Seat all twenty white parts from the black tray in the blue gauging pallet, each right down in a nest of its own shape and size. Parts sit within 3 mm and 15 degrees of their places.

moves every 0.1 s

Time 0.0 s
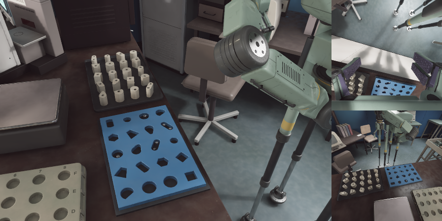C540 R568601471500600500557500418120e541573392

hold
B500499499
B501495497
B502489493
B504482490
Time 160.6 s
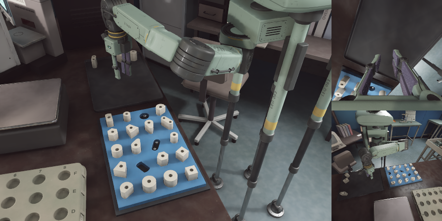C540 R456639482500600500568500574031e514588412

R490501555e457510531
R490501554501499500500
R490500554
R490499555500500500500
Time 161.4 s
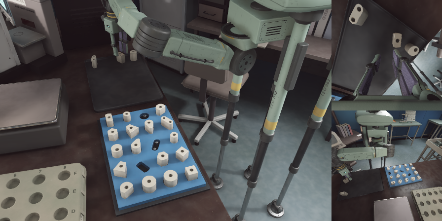C540 R448640527501600499567500574031e487588446

R494507533
R496510518
R498510507
R499507502
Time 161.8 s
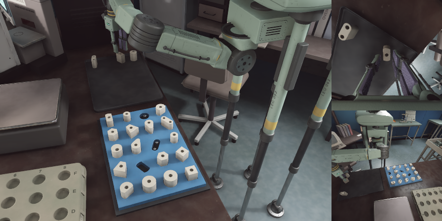C540 R447643536500600500567500574031e483589454

hold
hold
hold
R500507499
R500514499
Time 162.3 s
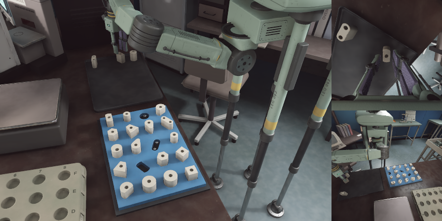C540 R447644536500600500567500574031e483590453

R500517500
R500514500500500500482
R500509500
R500506500
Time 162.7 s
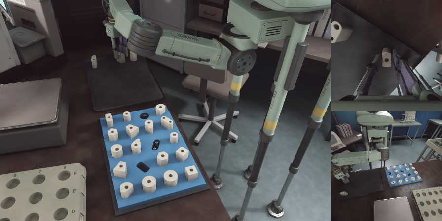C540 R447650536500600500567500574026e482593453

hold
hold
hold
hold
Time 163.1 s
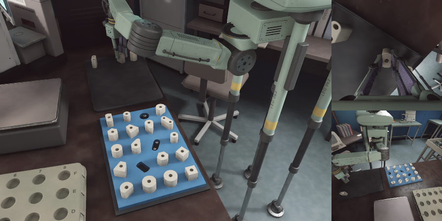C540 R447651536500600500567500574020e482593453

R500489500500500500490
R501477499
R502466493
R503465485
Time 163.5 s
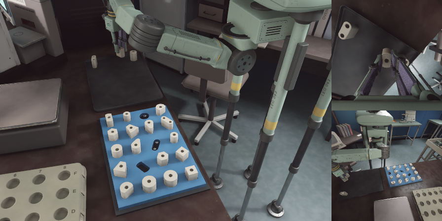C540 R447641534500600500567500574020e484589453

R506476472
R509489460
R511498449
R512500444
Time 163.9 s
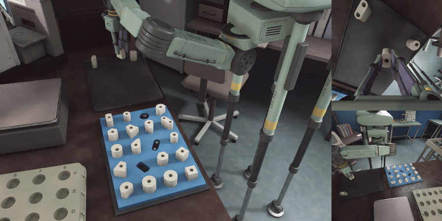C540 R451636517499600500567500574020e491586440

R513500442
R513500443
R513501442
R513501442e535511460
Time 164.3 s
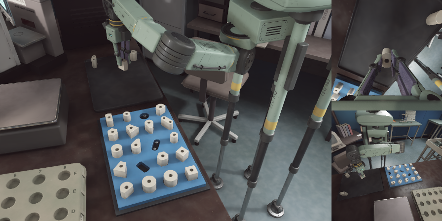C540 R456636494500600500567500574020e504588421

R514500442e537513462
R513500443
R513500443
R513500442
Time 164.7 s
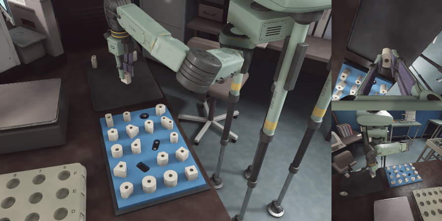C540 R461636470500600501567500574020e520593406

R513501443
R513501442
R513500443e546498484
R512500443e546494488
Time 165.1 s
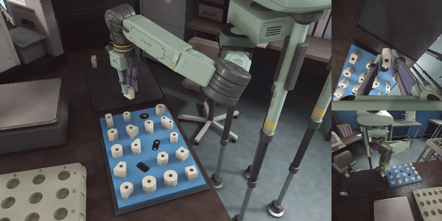C540 R466637446500600500567500574020e537597397

R513499442
R513500443
R512500442e537496496
R513500443e535492499
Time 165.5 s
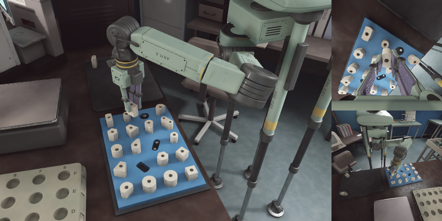C540 R472637422501600501567499574020e553597394

R514500443499500501500
R513501443
R512501443
R512500444e518492503
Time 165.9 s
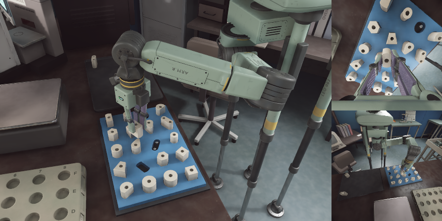C540 R477637399500600501567500574020e564598393

R512500446e514489504
R512500448
R509506460
R506511473
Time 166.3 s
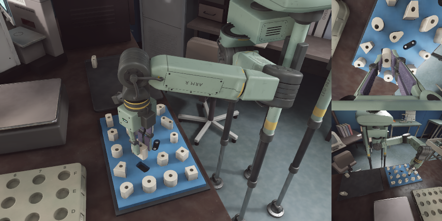C540 R481638380500600501567500574020e568597393

R502515487
R500517496
R500515499
R500510500
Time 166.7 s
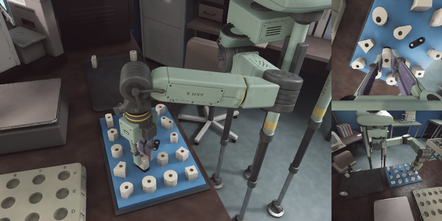C540 R481644378500600500567500574020e569600392

hold
hold
R500500500
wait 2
R500501501
R501503501
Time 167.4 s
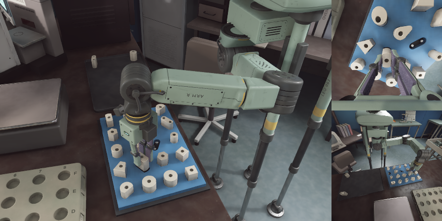C540 R481645378500600500567500574020e569601392

R501505501
R501505500
R500505500
R500505500
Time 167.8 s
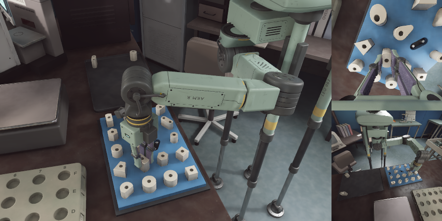C540 R482647378500600500567500574020e570602392

R500505500
R500505500
R500505500
R500505500
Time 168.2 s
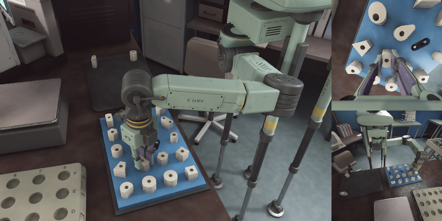C540 R482649378500600500567500574020e570603392

hold
R500502500
hold
hold
R500500500
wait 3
R500500500500500500510
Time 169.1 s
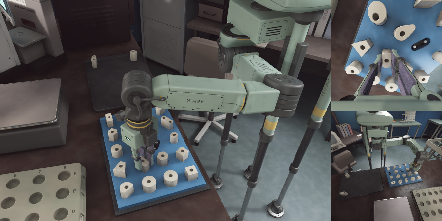C540 R482649378500600500567500574020e570603392

R500500500500500500508
hold
hold
R500496500
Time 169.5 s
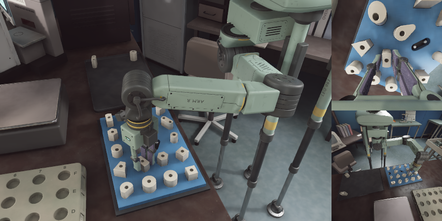C540 R482649378500600500567500574028e570603392

R500485500
R499476502
R496476508500501500500
R492483518500502500500
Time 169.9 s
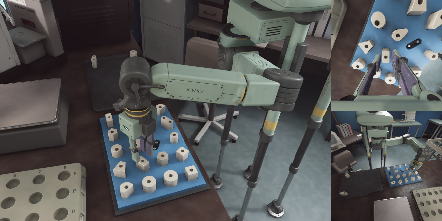C540 R481641380499600500568500573028e569599393

R486492531500504500500
R481497542500506499500
R478500550500507499500
R477500552500507500500
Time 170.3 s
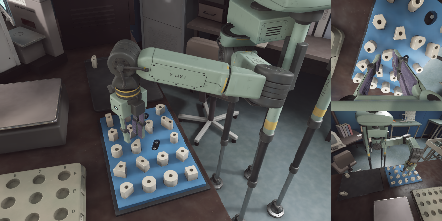C540 R473640398500600500574500568028e563597393

R477500553501508501500
R476499554501508500500
R476500554500507500500
R477500553500507500500
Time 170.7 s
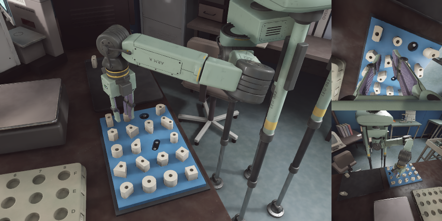C540 R464640420500600499580500559028e551594395

R477500553501508500500
R477500553501508500500
R476500554501507500500
R477500554500507501500
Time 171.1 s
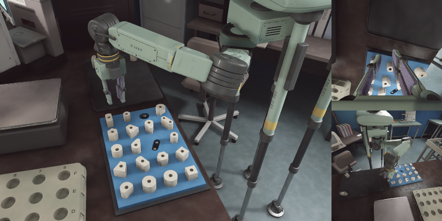C540 R454640442501600500586500550028e535592399

R477500554500508501500
R477500552500508500500
R476500554501508500500
R476500554501507500500
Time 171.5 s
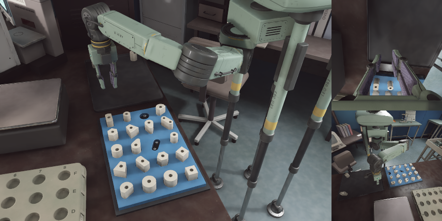C540 R445640465501600500592499540028e518590408

R477500553501507501500
R477500553500507501500
R477500553500508501500
R476500554500508500500
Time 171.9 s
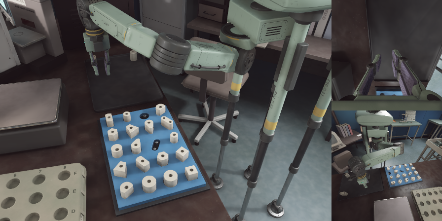C540 R435640487500600500595500530028e501590422

R477500553500508500500
R477500553500507501500
R477501553501507501500
R476501553501507501500
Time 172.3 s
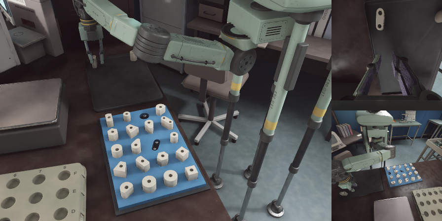C540 R426640509501600500598499520028e488591441

R477501550500507501500
R480502545500507501500
R485506533500505501500
R490510520500503501500
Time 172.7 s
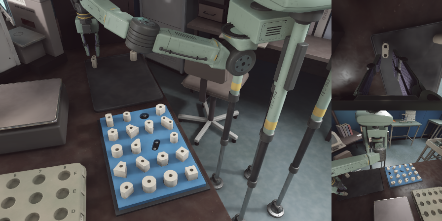C540 R419641526501600499599499512028e480594460

R495510509
R498508503
hold
hold
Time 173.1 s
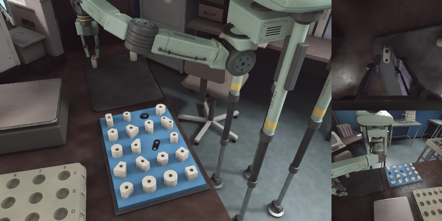C540 R418644527500600500599500511028e479595462

hold
hold
R500507500
R500514500
R500517500
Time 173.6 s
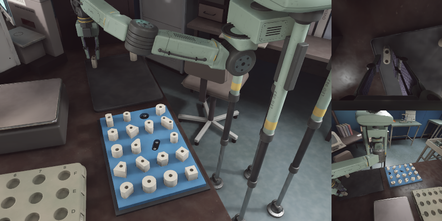C540 R418646527500600500599500511028e479596461

R500514500501500500483
R500509500
R500506500
hold
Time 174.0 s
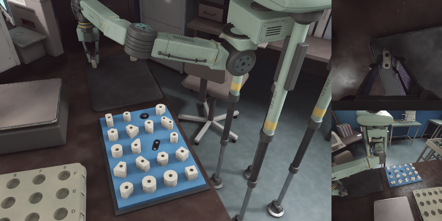C540 R418650527500600501599500511019e478598460

hold
hold
hold
R500490500500500500490
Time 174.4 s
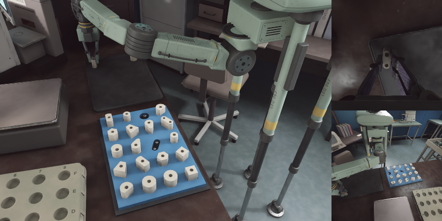C540 R418650527500600500599500511018e478598460

R500477499
R503465494
R508464487500501500500
R514475475500502500500
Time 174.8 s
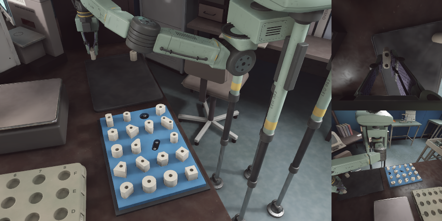C540 R420637523499600501599501511018e480593459

R520490465499503499500
R524498456500503499500
R527500453500504499500
R529500450500504500500
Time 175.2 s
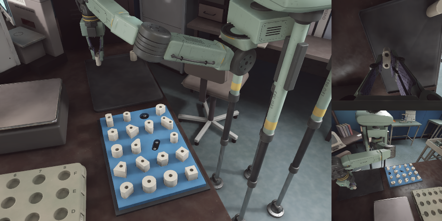C540 R430636505499600500600501506018e488590441

R529500451500504499500
R530500449500503499500
R529501450500503499500
R529500450500504499500
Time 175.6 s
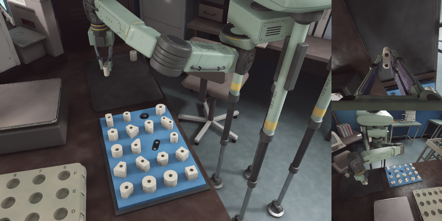C540 R442636485499600501600501501018e502591422

R529500450499504499500
R529500449499504499500
R529501449500504499500
R529501449500504499500
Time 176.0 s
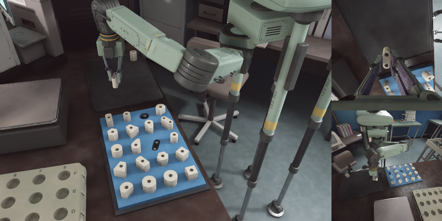C540 R454636464499600500600501495018e518593407

R529500449500504499500
R529500451500504499500
R528500451500504499500e547506481
R529501450499503500500e552495487
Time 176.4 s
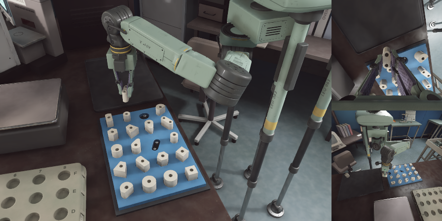C540 R465636444500600501599500489018e537597397

R529500451499503500500e551496490
R529500450499504500500e547504491
R528500450500504499500e546501495
R528500451500503499500e545495500
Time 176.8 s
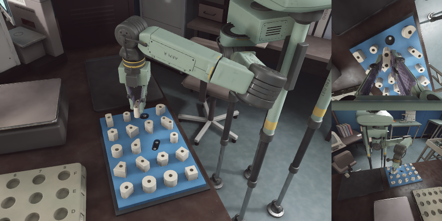C540 R477637423500600501599500484018e558597393

R528500451500503500500e542499501
R527500452499504500500e537504501
R526501455499503500500e535496505
R520505466499502500500e526494506
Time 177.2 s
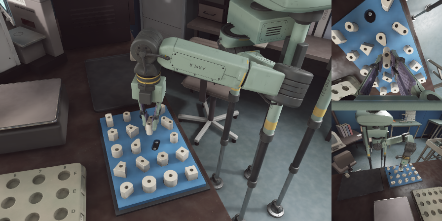C540 R488637404499600500598501480018e574597394

R513509477500502500500e517500503
R506516488e508508499
R502518495
R501515500
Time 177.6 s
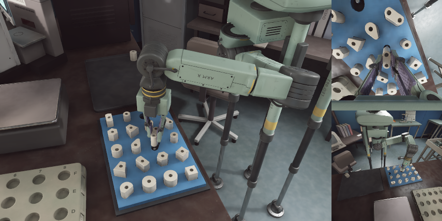C540 R490643399500600501598500478018e579598394

R500509501
hold
hold
R500500500
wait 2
R500502500
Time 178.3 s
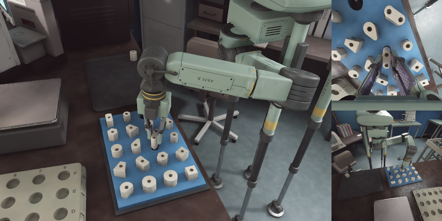C540 R490645399500600500598500478018e580600394

R500504500
R501505500
R501505500
R500505500
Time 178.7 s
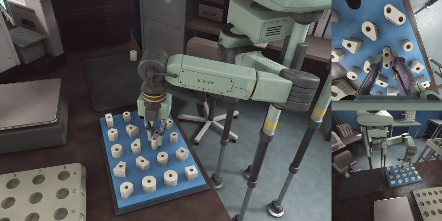C540 R491647399500600500598500478018e580601394

R500505500
R500505500
R500505500
R500505500
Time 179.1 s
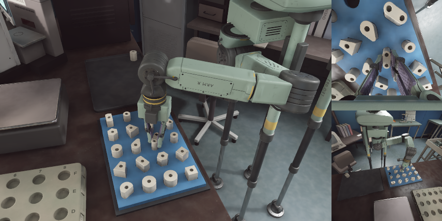C540 R490649399500600501598500478018e580602393

R500505500
hold
hold
R500502500500500500510
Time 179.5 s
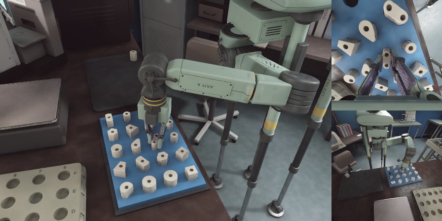C540 R490650399500600501598501478018e580602393

R500502500500500500508
R500501500
hold
R500497500
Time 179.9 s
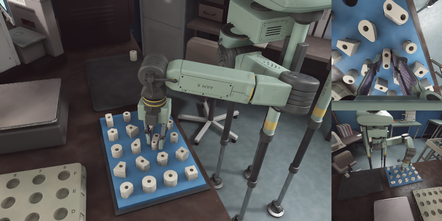C540 R490650399500600501598500478026e580602393

R500487500
R500476501
R499474507
R496480515500500500515
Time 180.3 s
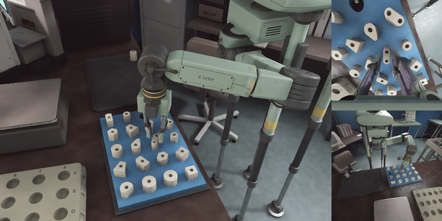C540 R490642400499600500598501479026e579599394

R493489528500501499500
R491496540
R489499550500502500500
R489500553
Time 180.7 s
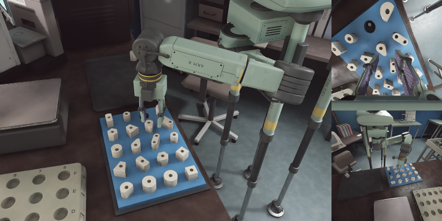C540 R487640415500600500597500477041e574595394

R488500555500502500500
R488500555500502500500e471485504
R488500555501502500500e469485505
R488500555501502500500e462494503
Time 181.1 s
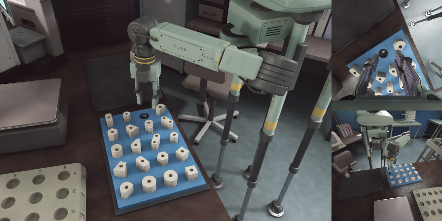C540 R482640438500600499597500474041e562589396

R488500555501502500500e455503502
R487500556501502500500e452502505
R488500554e449506507
R488499555501502500500e448503512
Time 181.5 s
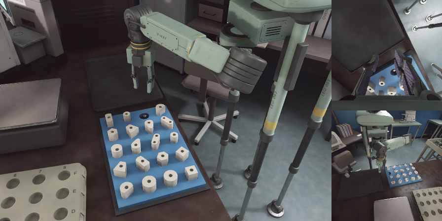C540 R478640461500600499596500472041e542589398

R488500555e450498518
R487500555501502500500e447502521
R488500555e448503525
R488500555501502500500e450500530
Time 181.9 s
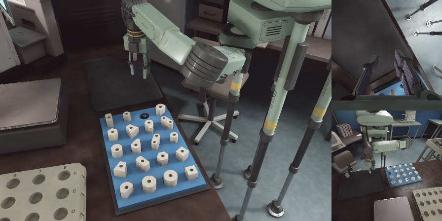C540 R473640483501600500595499470041e520589407

R488500555500502501500e450505533
R488500555500502501500e452505536
R488501555501502500500
R488500554
